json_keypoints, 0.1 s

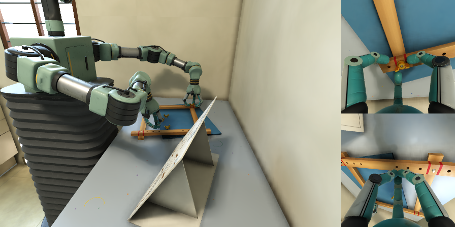R 432 31 64, 26 16 -95, -88 44 -16, 0, tips 0 -8 147, 6 3 148, -6 3 148. L 613 395 35, 0 -1 -100, -92 -39 0, 42, tips 0 29 133, 25 -15 132, -25 -15 132. Base. Camera 583 -795 500, -9 91 -41, 99 11 1
{"right": {"points": [400.6, 11.7, 178.3, 440.6, 27.0, 65.7, 422.9, 35.8, 62.4], "thumb": [0.0, -8.3, 147.3], "index": [6.3, 3.3, 148.1], "middle": [-6.2, 3.2, 148.1]}, "left": {"points": [612.9, 396.8, 154.9, 584.4, 383.4, 35.1, 641.4, 407.4, 34.8], "thumb": [0.0, 28.9, 132.5], "index": [25.1, -14.7, 132.4], "middle": [-24.9, -14.6, 132.5]}, "base": [0.0, 0.0, 0.000]}

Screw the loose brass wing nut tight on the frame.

{"right": {"points": [403.8, 13.0, 163.8, 444.9, 27.0, 51.5, 427.3, 35.9, 48.0], "thumb": [0.0, -3.7, 144.5], "index": [-0.3, -0.4, 144.5], "middle": [0.4, -0.4, 144.5]}, "left": {"points": [613.0, 396.6, 154.3, 584.4, 383.3, 34.4, 641.7, 407.4, 34.2], "thumb": [0.0, 29.3, 133.1], "index": [25.5, -15.0, 132.7], "middle": [-24.8, -14.5, 132.6]}, "base": [0.0, 0.1, 0.000]}
